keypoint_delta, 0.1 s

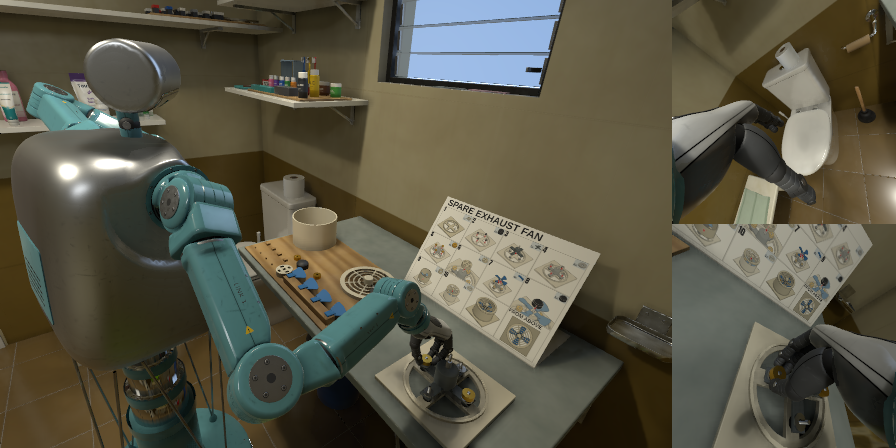R 224 582 564, -1 100 0, 96 0 28, 17, tips 14 31 124, 24 63 125, 6 62 125. L -540 470 1222, 0 100 0, -28 0 -96, 96, tips 15 12 123, 21 -106 124, 4 -106 125. Base. Camera 627, 2 42 91, 100 -4 0

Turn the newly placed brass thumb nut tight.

R500499500496500513508500488t500499500i500501500m500501500 L500500500
